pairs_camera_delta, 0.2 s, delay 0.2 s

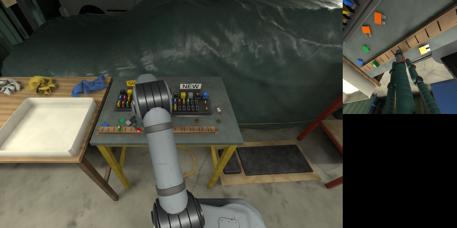R -165 73 865, -22 55 80, 97 3 25, 35. Base. Head 0 49. Camera 763, 0 -66 -75

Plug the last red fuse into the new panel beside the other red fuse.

position x=+5 y=-13 z=+11 rotation rx=-9.9 ry=+26.5 rz=+31.9 grip=-2 | base forward=+0 left=+0 turn_left=+0.0
